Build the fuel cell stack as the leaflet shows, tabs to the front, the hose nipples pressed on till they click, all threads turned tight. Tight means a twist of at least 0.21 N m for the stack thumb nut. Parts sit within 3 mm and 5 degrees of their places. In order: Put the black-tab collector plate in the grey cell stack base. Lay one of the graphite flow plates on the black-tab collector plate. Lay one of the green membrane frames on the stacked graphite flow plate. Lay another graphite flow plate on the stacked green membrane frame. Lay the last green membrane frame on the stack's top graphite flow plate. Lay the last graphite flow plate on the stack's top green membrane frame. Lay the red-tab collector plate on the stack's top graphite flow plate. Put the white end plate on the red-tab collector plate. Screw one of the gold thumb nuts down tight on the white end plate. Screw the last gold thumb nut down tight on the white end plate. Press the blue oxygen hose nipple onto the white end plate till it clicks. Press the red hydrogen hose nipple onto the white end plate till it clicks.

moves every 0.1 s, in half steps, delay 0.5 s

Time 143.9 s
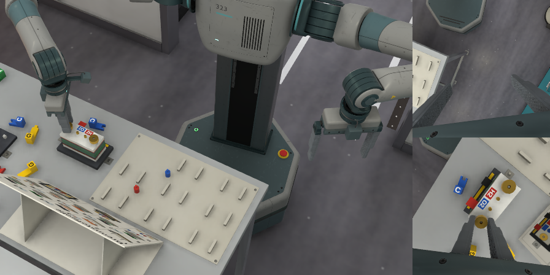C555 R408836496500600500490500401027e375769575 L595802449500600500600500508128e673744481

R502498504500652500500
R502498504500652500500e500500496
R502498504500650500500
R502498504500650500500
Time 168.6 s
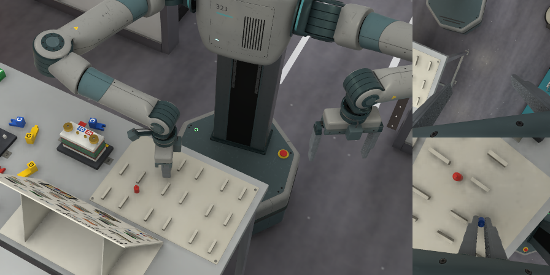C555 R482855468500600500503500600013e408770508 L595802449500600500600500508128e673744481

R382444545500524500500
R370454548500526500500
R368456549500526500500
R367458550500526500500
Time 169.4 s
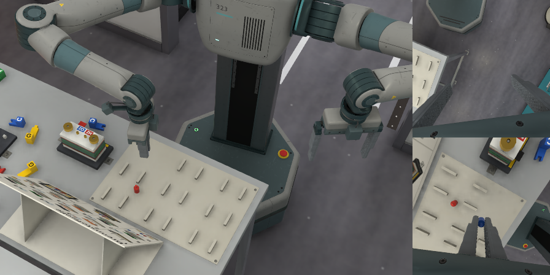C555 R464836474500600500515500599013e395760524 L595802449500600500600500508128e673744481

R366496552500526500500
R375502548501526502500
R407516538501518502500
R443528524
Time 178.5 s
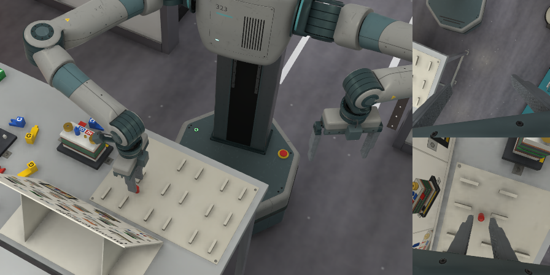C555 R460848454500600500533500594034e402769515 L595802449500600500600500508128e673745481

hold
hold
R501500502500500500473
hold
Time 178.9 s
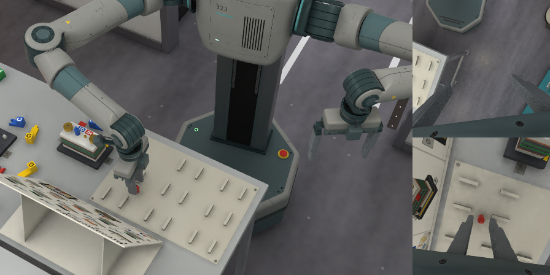C555 R460853454500600500533500594034e401771515 L595802449500600500600500508128e673745481

hold
R499498503
hold
hold
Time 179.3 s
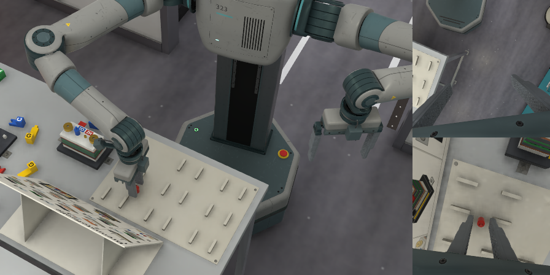C555 R460856454500600500533500594034e401773515 L595802449500600500600500508128e673745481

hold
hold
R497498503
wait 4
R499478503
R497454503
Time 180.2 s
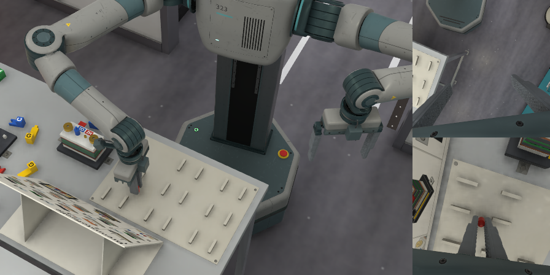C555 R460856454500600500533500594014e402773515 L595802449500600500600500508128e673745481

R490420511
R476396524500502500500e480444529
R450394545500506500500e461442555
R427404566500508500500e446450579
R409418581502510499500e437458599
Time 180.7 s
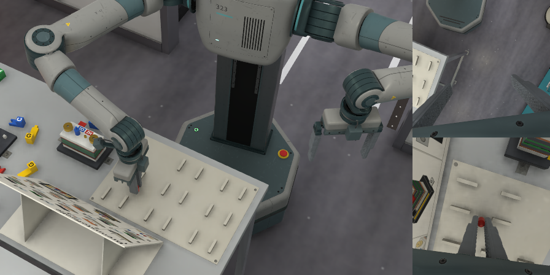C555 R459854454500600500533500594014e401773515 L595802449500600500600500508128e673745481

R400426589502510499500e437470608
R397436593502512499500
R394448596503512501500
R393466599501512502500
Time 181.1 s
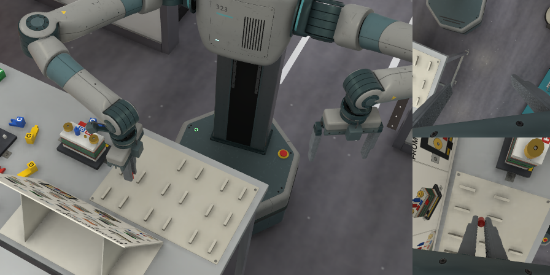C555 R454838459500600499535501594014e396763522 L595802449500600500600500508128e673745481

R395484598501512502500
R413508583
R435530565502506499500
R463544539502504499500
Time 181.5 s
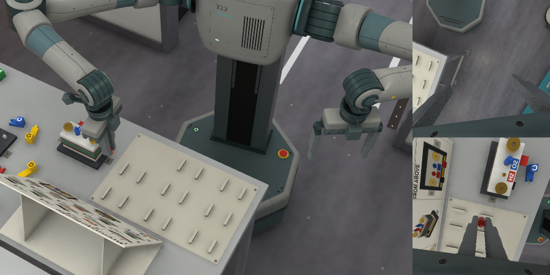C555 R440828471500600499540500592014e388759536 L595802449500600500600500508128e673745481

R482548519
R494536507
hold
hold
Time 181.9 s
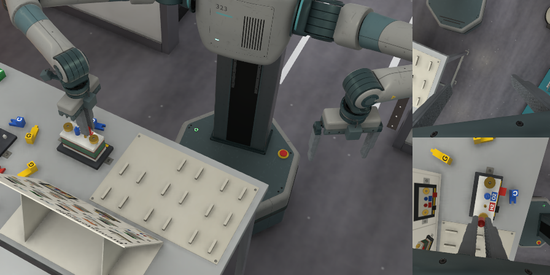C555 R424826486500600499546501589014e379761557 L595802449500600500600500508128e673745480

hold
hold
hold
hold
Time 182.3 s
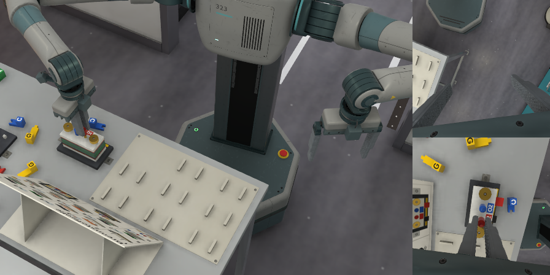C555 R420833489500600500547499588014e377765562 L594802449500600500600500508128e673745480

hold
R503498501
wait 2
R503500501
hold
R502502499
R500506500e502496495
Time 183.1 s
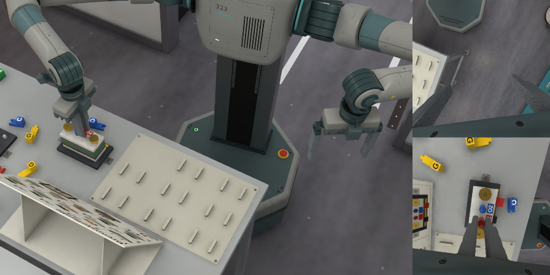C555 R420834489500600500547500588014e377765563 L595802449500600500600500508128e673745480

R500510500
R501512502
R501512502
R501512502
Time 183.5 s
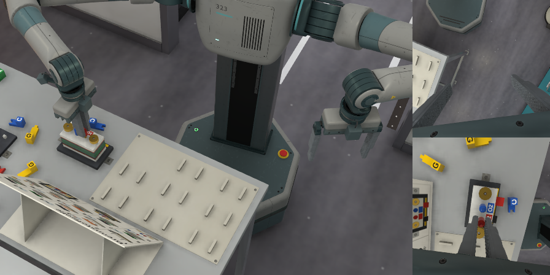C555 R421834489500600500547500588014e377765562 L595802449500600500600500508128e673745480

R501512502
hold
hold
hold
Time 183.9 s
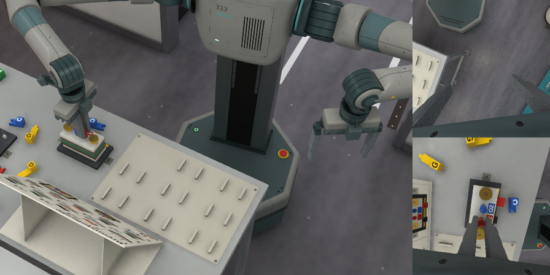C555 R421836489500600500547499588014e378765562 L595802449500600500600500508128e673745480

R501504502500500500500
hold
hold
R501508502
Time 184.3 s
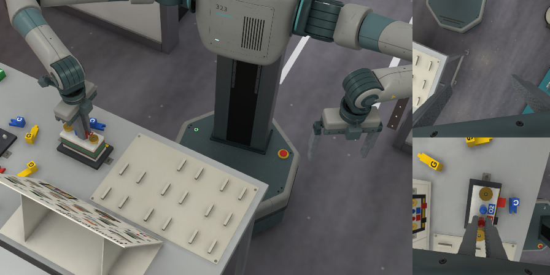C555 R421837489500600500547500588014e378765562 L595802449500600500600500508128e673745480

R501512502
R501516502
R501522502
R501526502
R501532502
R501536502
R501542502
R501546502
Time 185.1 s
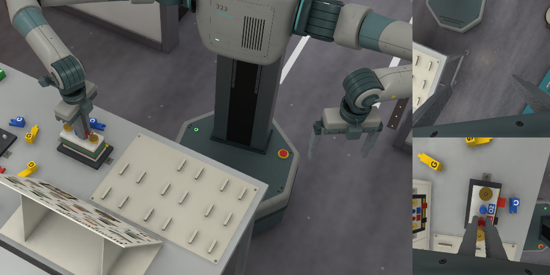C555 R421837489500600500547500588014e378765562 L595802449500600500600500508128e673745480

R499548503
R501552502
R498502501
hold
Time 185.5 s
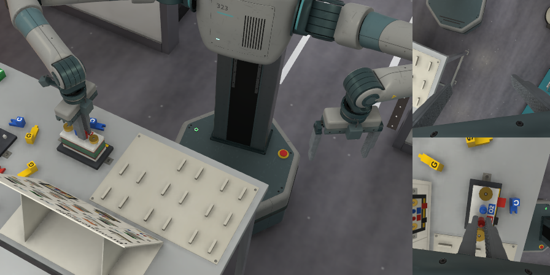C555 R421837489499600499547501588015e378766562 L595802449500600500600500508128e673745480

hold
R500502500 L499496503
hold
hold
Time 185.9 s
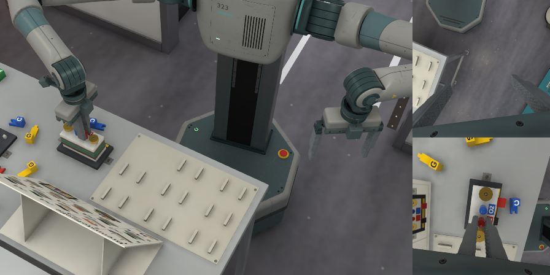C555 R421837489499600499547501588014e378766562 L595802450500600500600500508128e673745480

R502496499
R502492499
R502490499
L501500502
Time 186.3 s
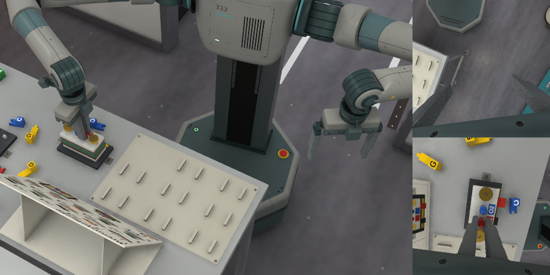C555 R421837489500600500547500588014e378766562 L595802449500600500600500508128e673745480

hold
hold
R502498504
hold
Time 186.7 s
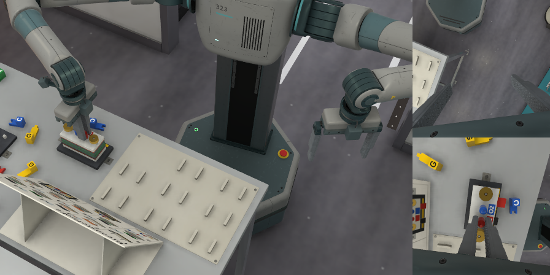C555 R421837489500600501547499588014e378766562 L594802449500600500600500508128e673745480

hold
hold
R501498502500500500500
hold
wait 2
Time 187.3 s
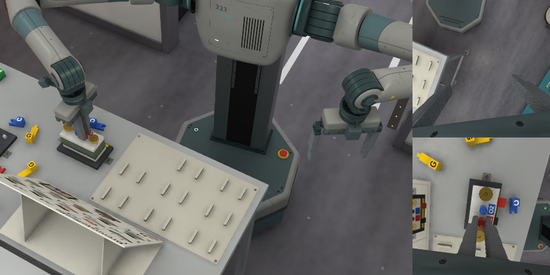C555 R421837489500600500547500588014e377766562 L594802449500600500600500508128e673745480

R501498502500500500516
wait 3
R501494502
R501478502
R502456504
R504428509
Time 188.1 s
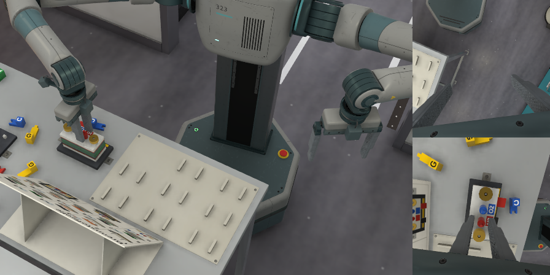C555 R421837489500600500547500588030e377766562 L595802449500600500600500508128e673745480

R512410521
R523404542
R532414560500500500540
R530432561500500500540
R524454548500500500540
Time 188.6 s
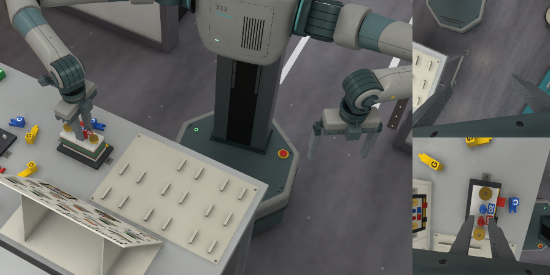C555 R421834489500600500547500588030e377765562 L594802449500600500600500508128e673745480

R514474531502500499540
R507488515502500499540
R502494505502500499540
R502498504500500500540
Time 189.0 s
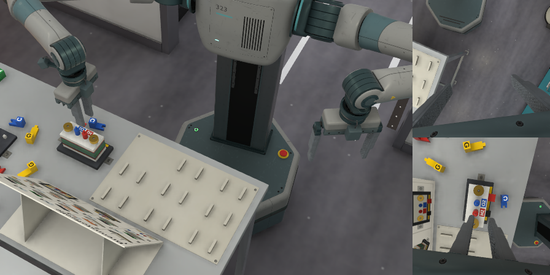C555 R424821494500600499547500588030e377761565 L595802449500600500600500508128e673745480

R501498502500500500540
R502498504500500500528
R501498502
hold
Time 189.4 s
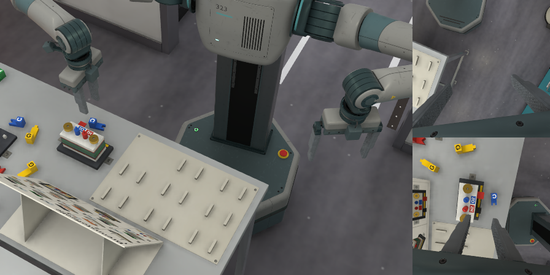C555 R427815500500600500547500588060e377759568 L595802449500600500600500508128e673745480

hold
hold
hold
hold
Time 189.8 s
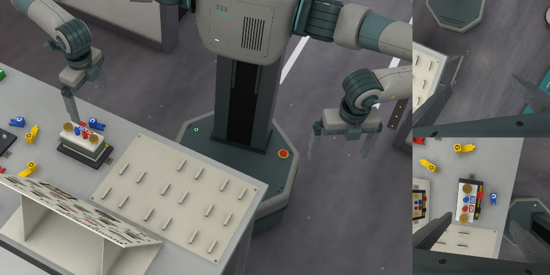C555 R427815500500600500547500588128e377759568 L595802449500600500600500508128e673745480

hold
hold
hold
hold
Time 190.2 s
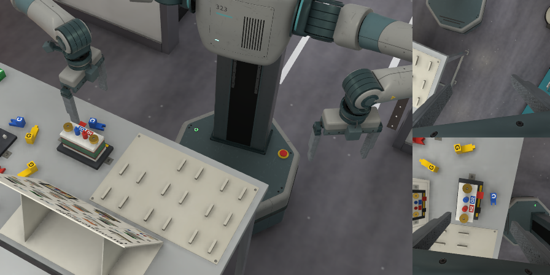C555 R427815500500600500547500588128e377759568 L595802449500600500600500508128e673745480

hold
hold
hold
hold
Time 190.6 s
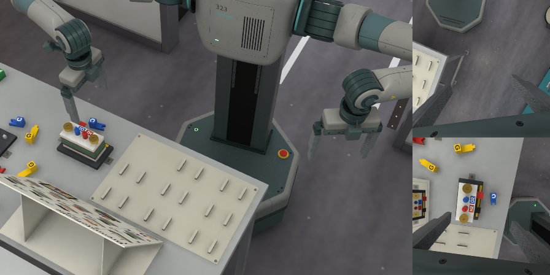C555 R427815500500600500547500588128e377759568 L595802449500600500600500508128e673745480

done
